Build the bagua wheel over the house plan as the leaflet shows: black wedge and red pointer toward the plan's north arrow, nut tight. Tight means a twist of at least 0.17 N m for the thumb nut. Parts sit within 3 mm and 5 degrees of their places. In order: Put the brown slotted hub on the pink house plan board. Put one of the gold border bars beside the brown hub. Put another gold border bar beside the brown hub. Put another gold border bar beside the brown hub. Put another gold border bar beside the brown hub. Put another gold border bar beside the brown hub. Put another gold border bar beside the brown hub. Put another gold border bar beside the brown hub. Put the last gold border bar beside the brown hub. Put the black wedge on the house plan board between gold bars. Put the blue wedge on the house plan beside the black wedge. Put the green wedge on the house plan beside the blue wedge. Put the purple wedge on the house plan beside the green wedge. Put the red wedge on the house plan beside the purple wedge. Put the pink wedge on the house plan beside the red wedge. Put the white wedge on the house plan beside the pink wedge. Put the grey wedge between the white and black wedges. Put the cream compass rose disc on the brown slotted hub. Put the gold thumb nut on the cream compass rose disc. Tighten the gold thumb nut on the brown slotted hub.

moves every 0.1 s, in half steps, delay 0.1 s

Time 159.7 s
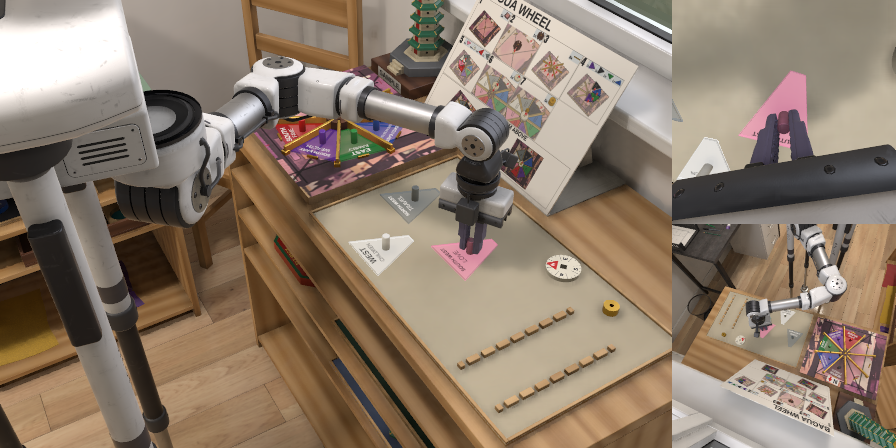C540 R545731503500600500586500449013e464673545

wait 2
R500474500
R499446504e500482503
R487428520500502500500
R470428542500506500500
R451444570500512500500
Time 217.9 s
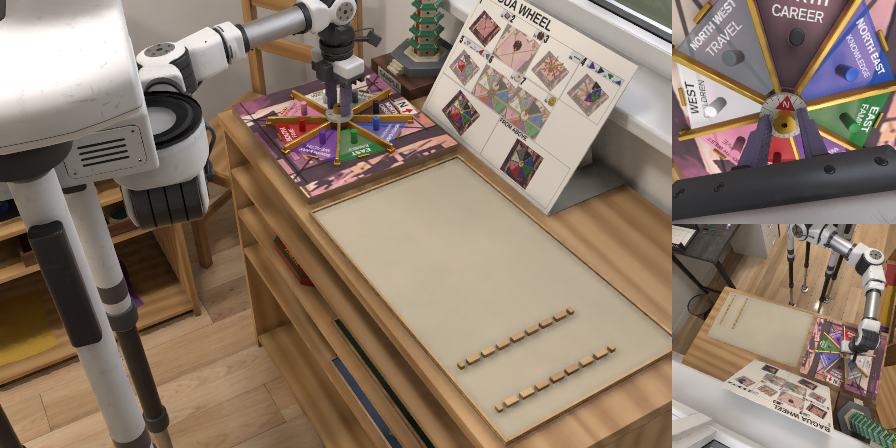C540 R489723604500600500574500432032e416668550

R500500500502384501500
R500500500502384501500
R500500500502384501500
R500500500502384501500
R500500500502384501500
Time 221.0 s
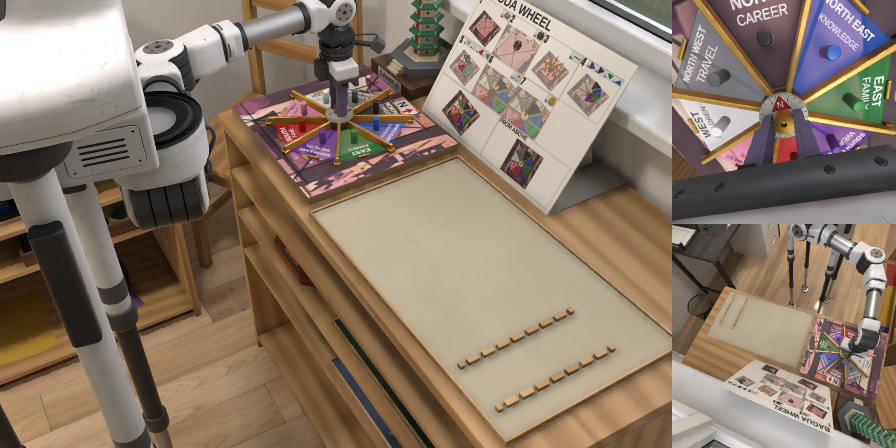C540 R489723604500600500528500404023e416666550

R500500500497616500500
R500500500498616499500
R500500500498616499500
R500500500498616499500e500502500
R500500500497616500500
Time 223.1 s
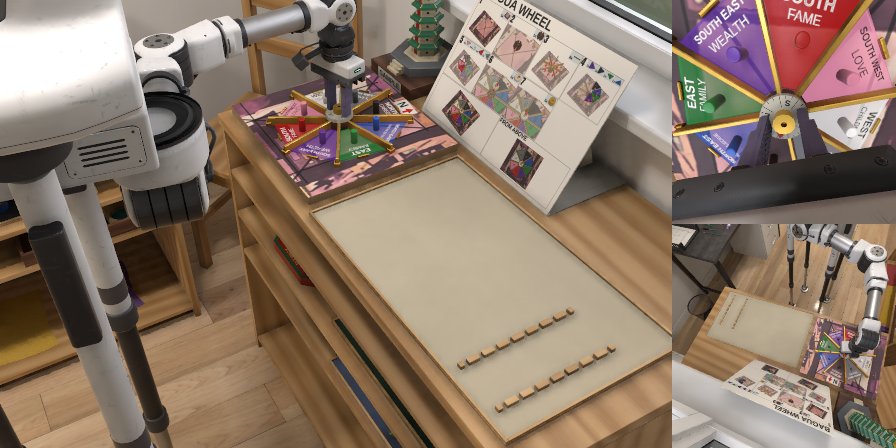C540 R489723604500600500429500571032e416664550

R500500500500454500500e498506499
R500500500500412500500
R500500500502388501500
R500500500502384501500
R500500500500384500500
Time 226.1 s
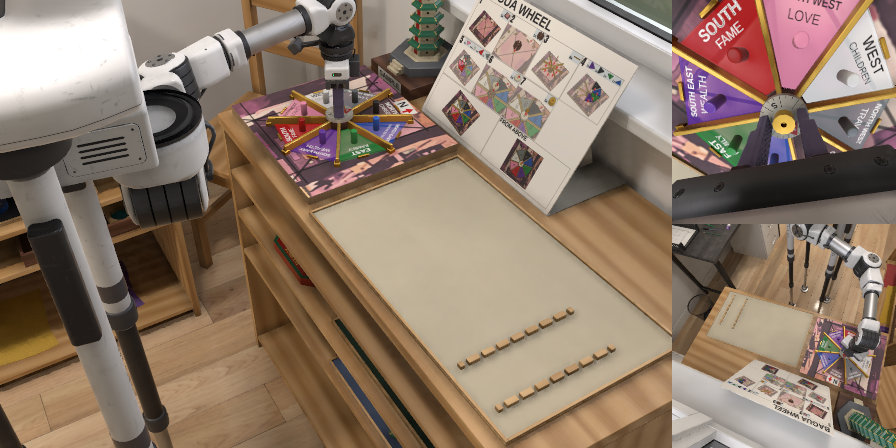C540 R489723604500600500500500600032e417672549

hold
R500500500500508500500
R500500500500548500500
R500500500500590500500
R500500500498610499500
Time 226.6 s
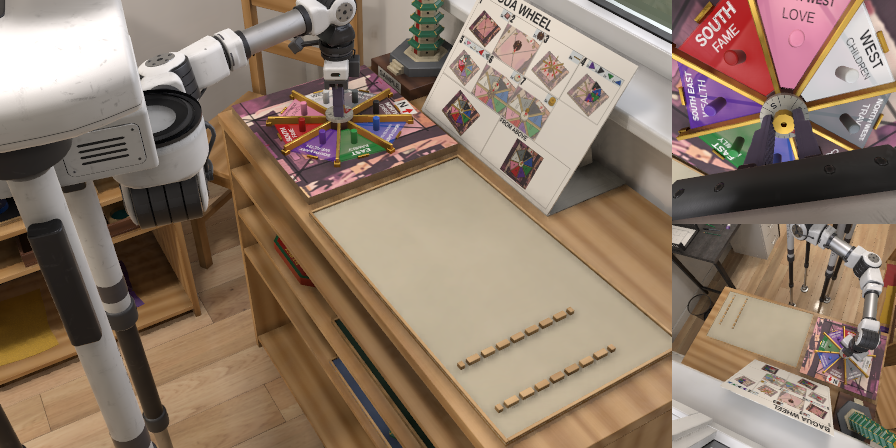C540 R489723604500600500513500599023e417672549

R500500500498614499500
R500500500498616499500
R500500500498616499500
R500500500498616499500e503500502
R500500500498616499500
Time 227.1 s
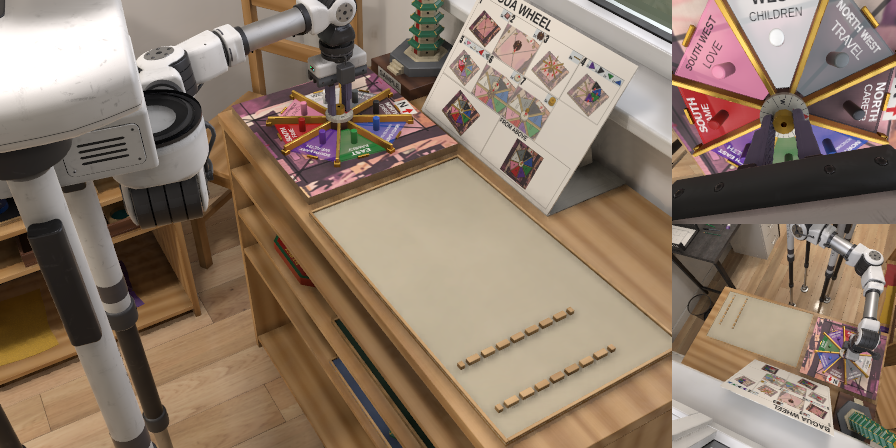C540 R489723604500600500596500529023e416669550

R500500500498616499500
R500500500498616499500
R500500500498616499500
R500500500498616499500
R500500500498616499500
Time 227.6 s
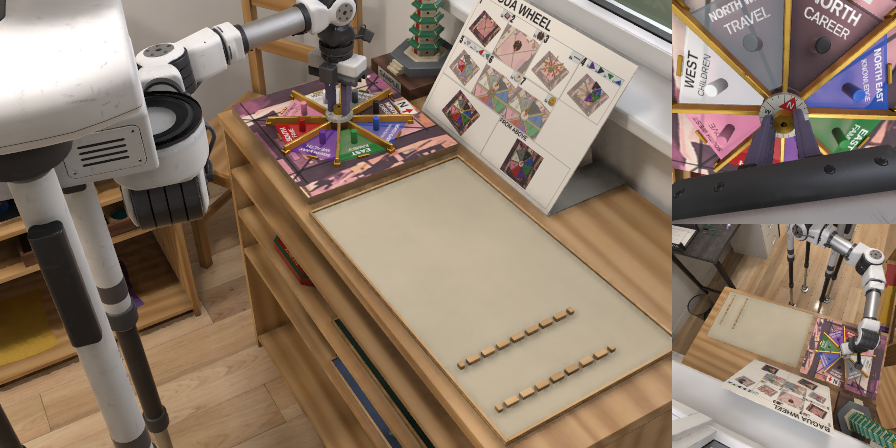C540 R489723604500600500579500439023e416668550

R500500500498616499500
R500500500498616499500
R500500500498616499500
R500500500497616500500e504502501
R500500500497616500500
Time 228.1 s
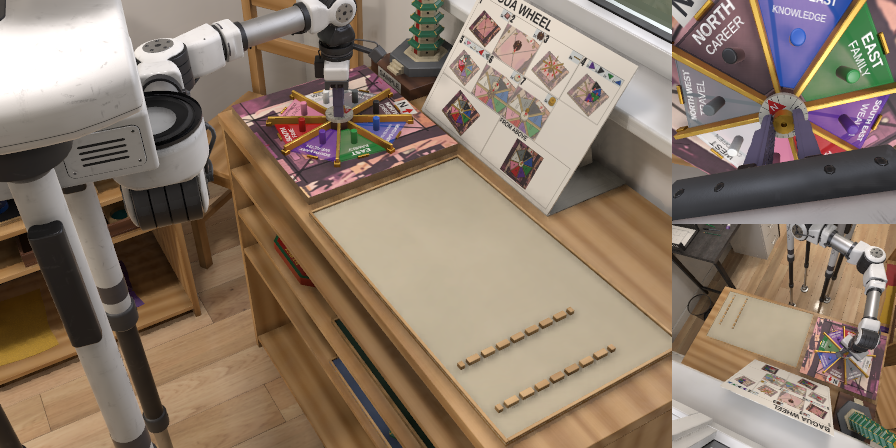C540 R489723604500600501486501401023e416665550

R500500500498616499500
R500500500498616499500
R500500500497616500500
R500500500497616500500
R500500500498616499500
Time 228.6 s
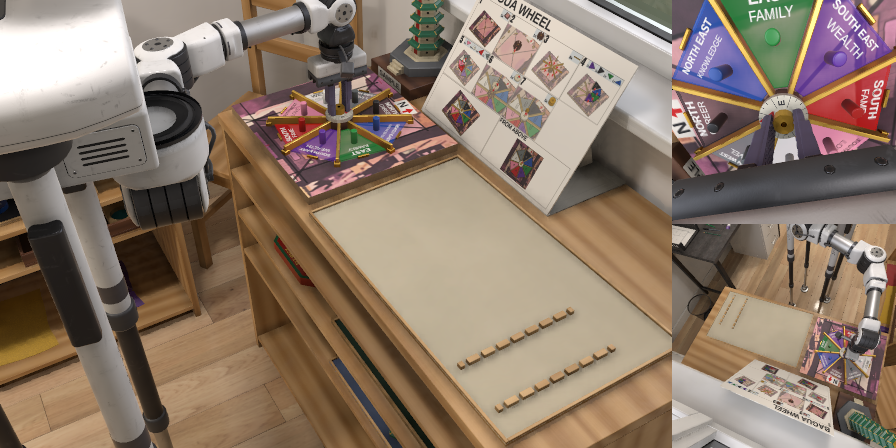C540 R489723604500600500403500474023e416664550

R500500500498616499500
R500500500498616499500e498502499
R500500500500608500500
R500500500500568500500
R500500500500526500500
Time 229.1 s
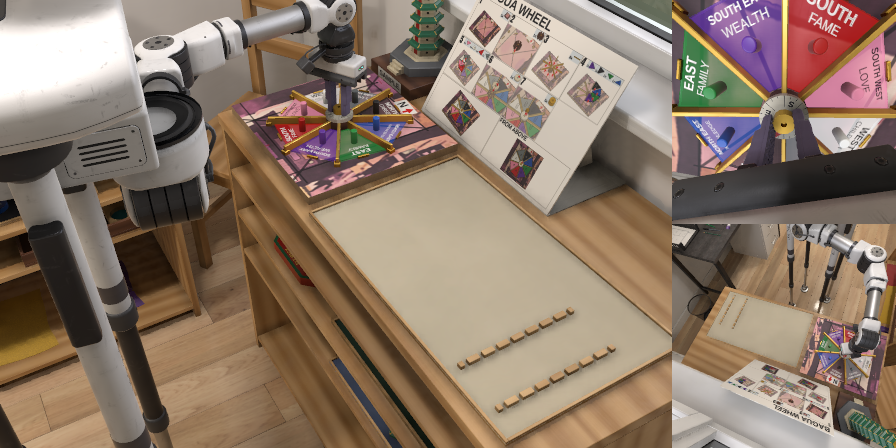C540 R489723604500600500426500567023e416664550

hold
hold
R500500500500500500515
R500500500500500500509
hold
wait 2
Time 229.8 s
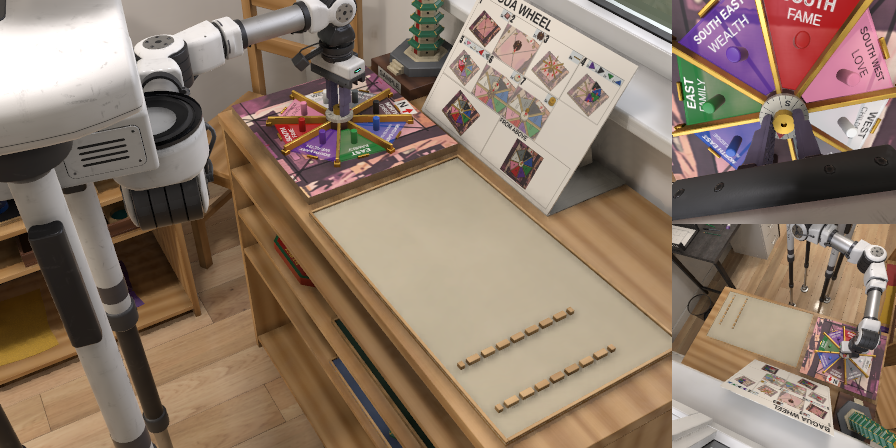C540 R489723604500600500429500571023e416664550

hold
R500500500500492500500
R500500500500452500500
R500500500500410500500
R500500500500388500500
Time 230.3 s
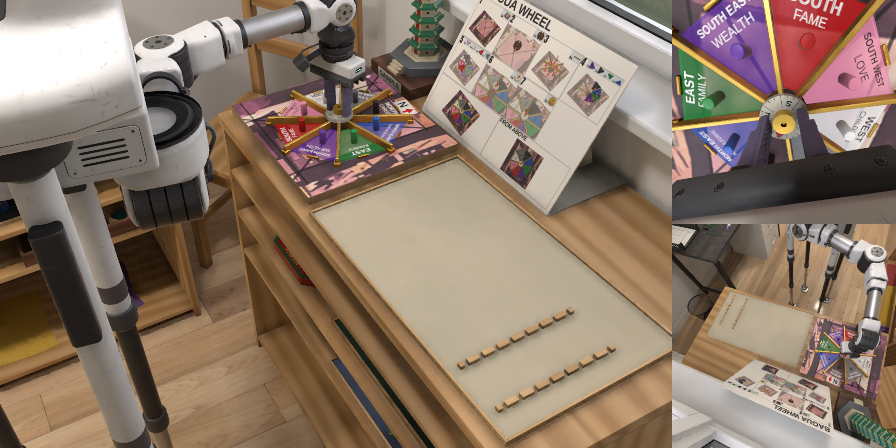C540 R489723604500600500420500560032e416664550

R500500500502384501500
R500500500502382501500e498508499
R500500500500382500500
R500502500500382500500
R500500500502382501500
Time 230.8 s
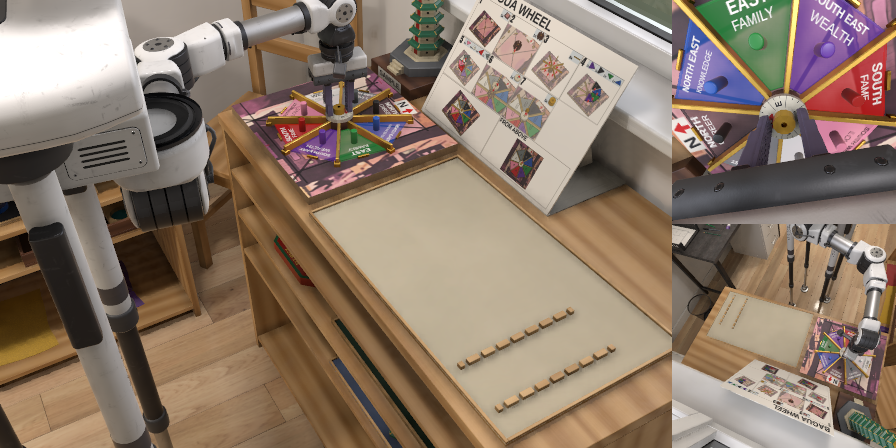C540 R489723604500600500408500461032e416665550

R500500500502384501500
R500500500500384500500
R500500500500382500500e503512500
R500500500502382501500
R500502500502382501500
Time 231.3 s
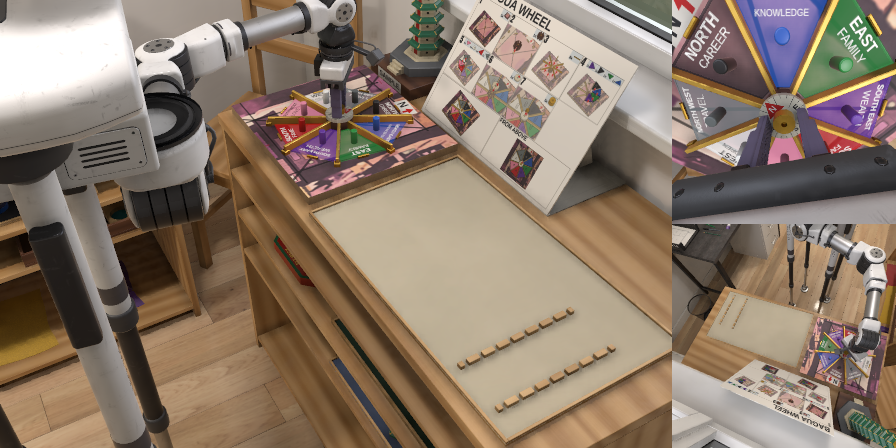C540 R489723604500600500490500400032e416666550

R500502500502384501500
R500500500500384500500
R500500500500382500500
R500500500502382501500
R500500500502382501500
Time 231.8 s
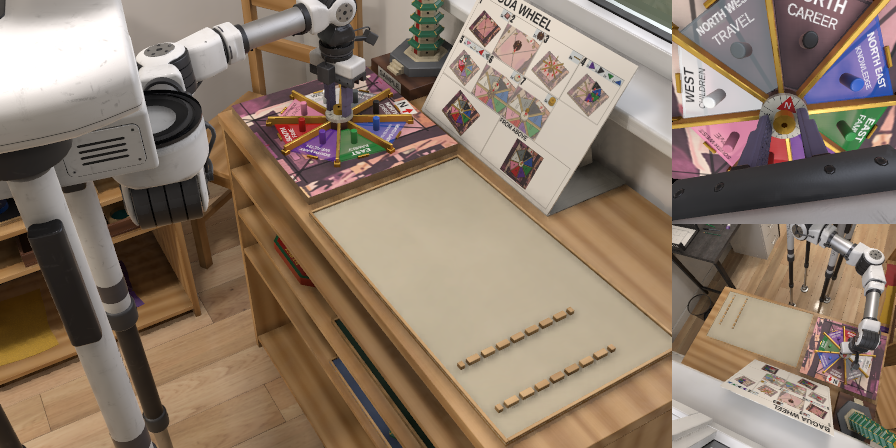C540 R489723604500600500583500444032e416668550

R500500500502384501500
R500500500502384501500
R500500500502382501500e501516498
R500500500502390501469
R500500500500430500500
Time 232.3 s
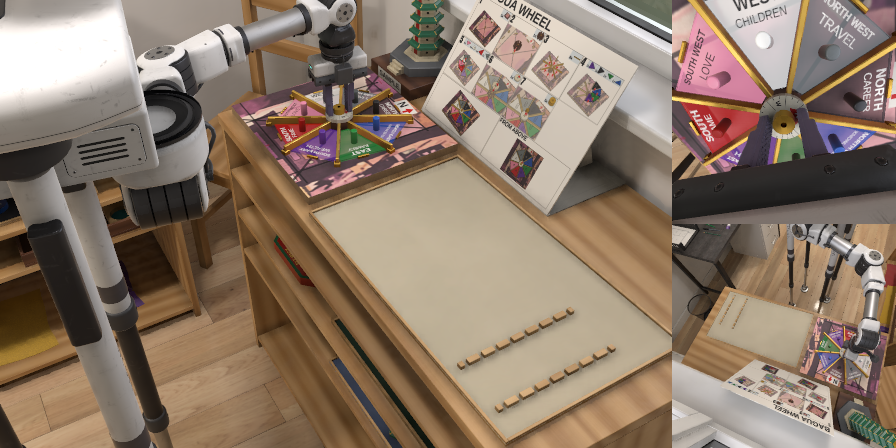C540 R489723604500600500589500546032e416670550

R500500500500474500500
hold
R500500500500500500500
hold
R500500500500508500500
R500500500500546500500
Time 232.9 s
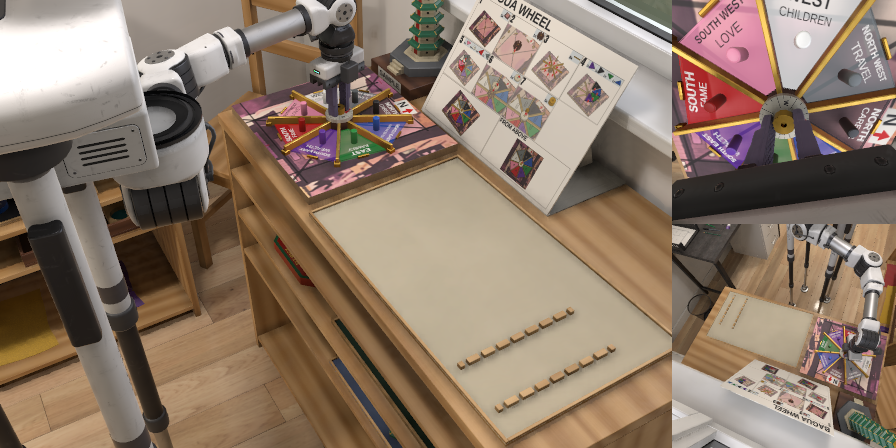C540 R489723604500600500570500571023e416671549

R500500500500588500500
R500500500498610499500
R500500500498614499500
R500500500498614499500
R500500500498614499500
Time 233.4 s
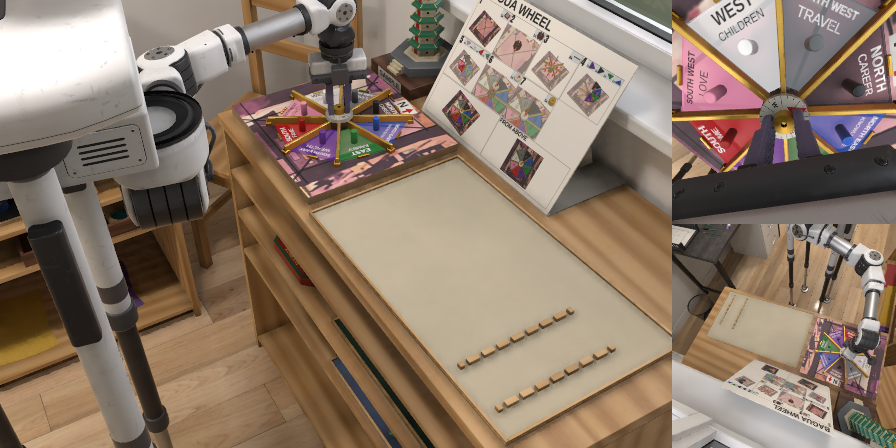C540 R489723604500600500600500494023e416668550

R500500500498614499500
R500500500498614499500
R500500500498614499500
R500500500498614499500e500500500
R500500500498614499500
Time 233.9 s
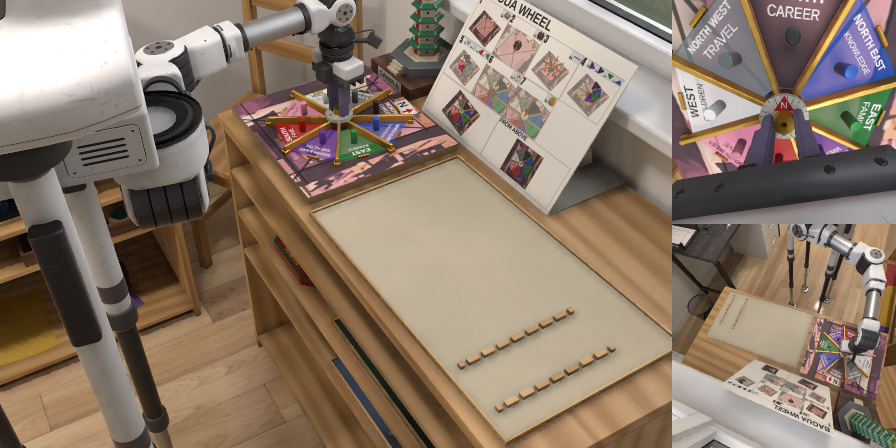C540 R489723604500600500555500416023e416666550

R500500500497612500500
R500500500497612500500
R500500500498614499500
R500500500498614499500
R500500500497614500500
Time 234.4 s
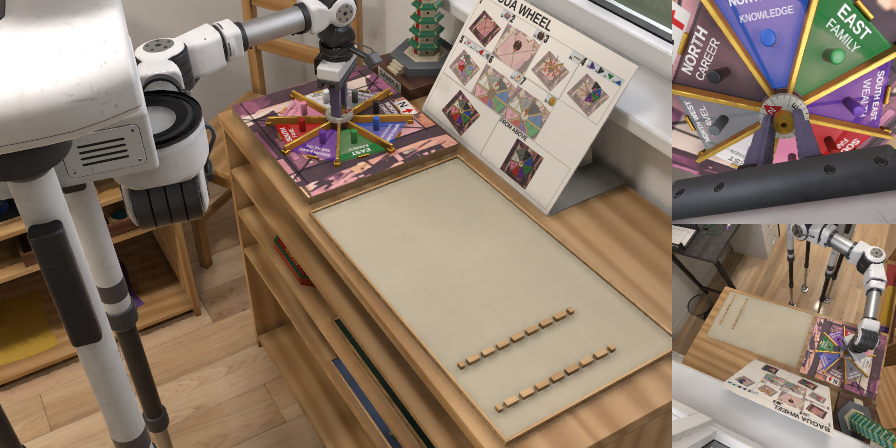C540 R489723604500600501456501410023e416665550

R500500500497614500500e504502501
R500500500497608500500
R500500500500570500500
R500500500500528500500
hold
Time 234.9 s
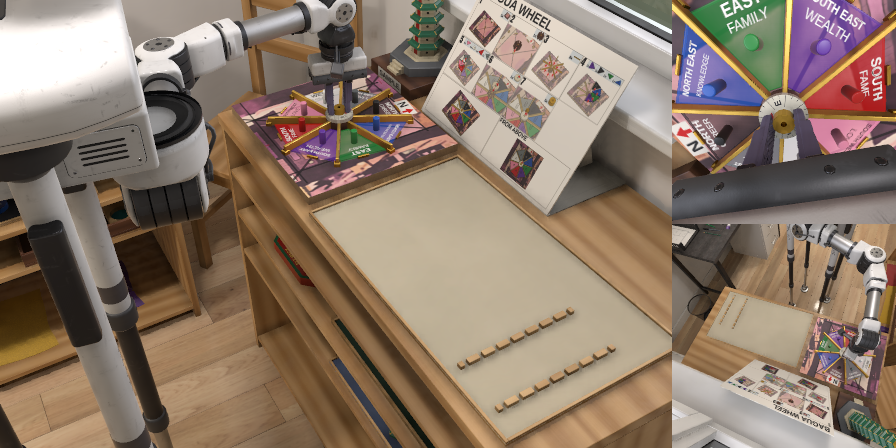C540 R489723604500600500402500478024e416665550

hold
R500500500500502500520
hold
hold
hold
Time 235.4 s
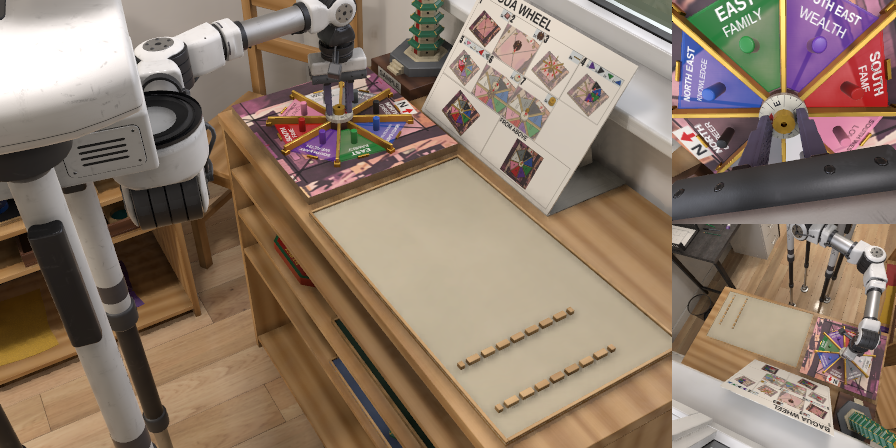C540 R489723604500600500402500481037e416665550

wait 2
R500498500
R500480500
R498454499
R493426487
R487410475
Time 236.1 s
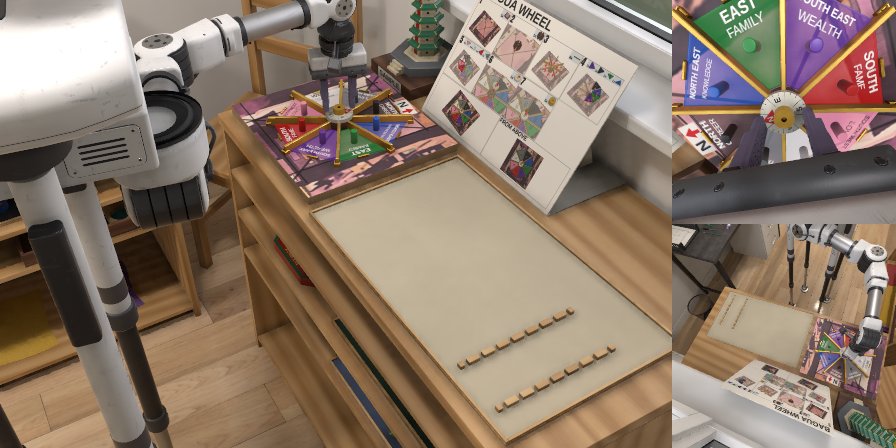C540 R489719604500600500402500481044e416663550

R478408463
R476416456
R479436461
R485458473
R494480485
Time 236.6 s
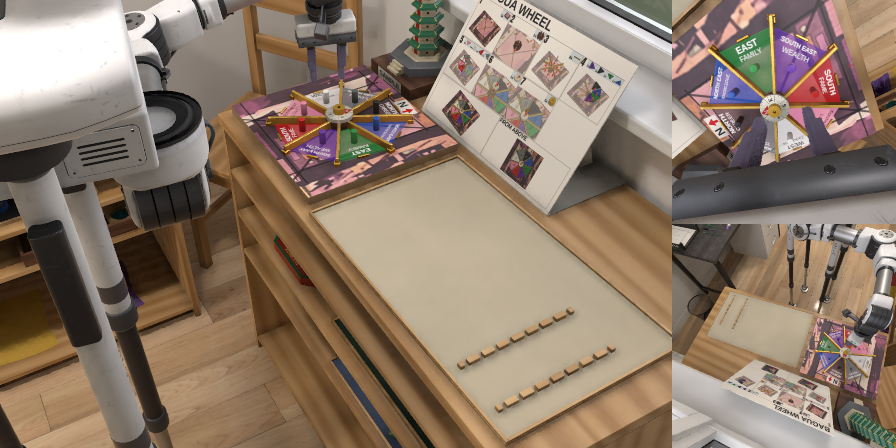C540 R484697595500600501402500481044e407652548

hold
hold
hold
hold
R500500500
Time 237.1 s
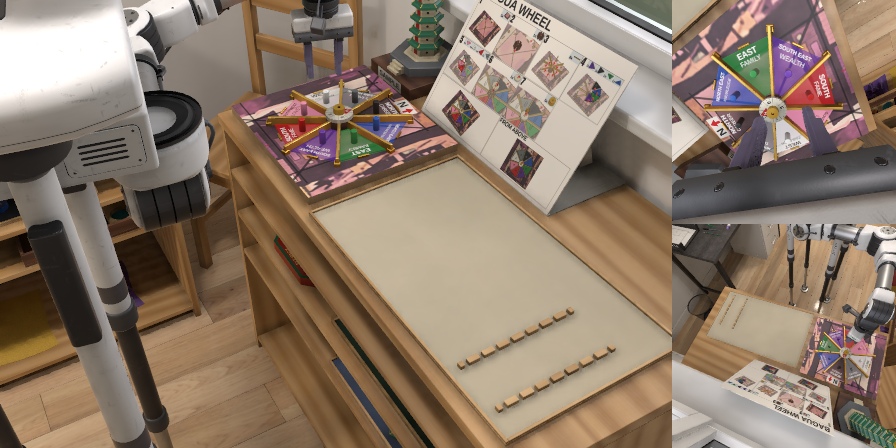C540 R483694593500600500402500481044e406651547

hold
hold
hold
hold
hold
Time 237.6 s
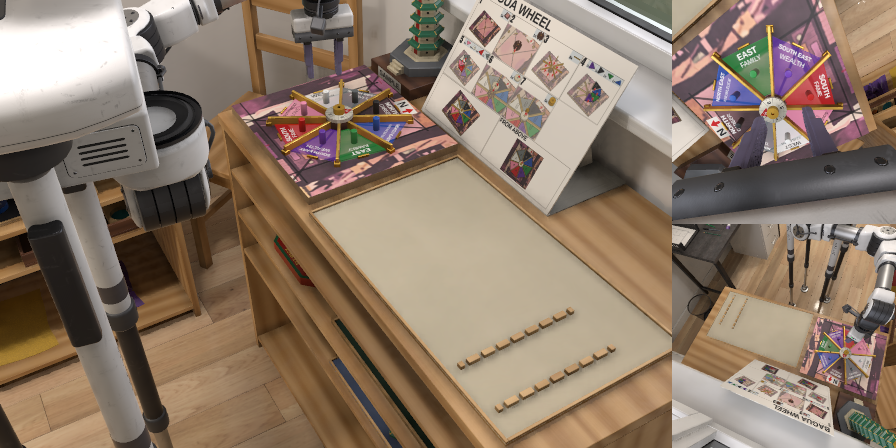C540 R483694593500600500402500481044e406651547

done
